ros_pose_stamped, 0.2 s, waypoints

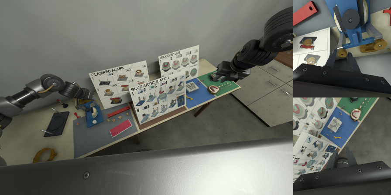R 464 -434 342, 32 -14 -94, -40 -91 0, 26. L 564 361 117, 35 -9 -93, 23 97 0, 34. Base. Camera 121 -6 725, 56 -5 -83, -9 -100 0
right_pose: {position: {x: 0.4643, y: -0.4343, z: 0.3419}, orientation: {x: 0.963, y: -0.203, z: 0.173, w: 0.034}}
right_gripper: {position: 0.0263}
left_pose: {position: {x: 0.5640, y: 0.3610, z: 0.1169}, orientation: {x: 0.115, y: 0.976, z: -0.022, w: 0.181}}
left_gripper: {position: 0.0340}
base: {forward: 0.0000, left: 0.0000, turn_left: 0.000}

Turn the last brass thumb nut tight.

right_pose: {position: {x: 0.4642, y: -0.4345, z: 0.3420}, orientation: {x: 0.963, y: -0.203, z: 0.173, w: 0.034}}
left_pose: {position: {x: 0.5642, y: 0.3598, z: 0.1182}, orientation: {x: 0.089, y: 0.987, z: -0.019, w: 0.130}}
